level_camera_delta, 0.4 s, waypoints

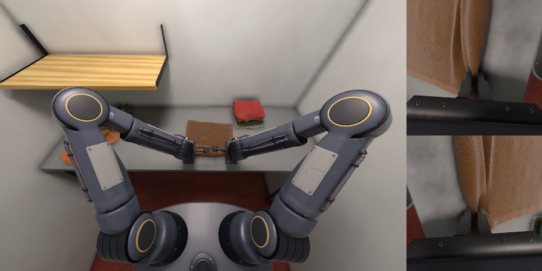R 128 649 377, -5 90 43, 4 -43 90, 11. L -58 648 377, 9 90 43, -4 43 -90, 11. Base. Head 0 52. Camera 1468, 0 79 61, 100 0 0

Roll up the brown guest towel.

R501484476477500502495 L498486479476500500495 B500500500 E501499
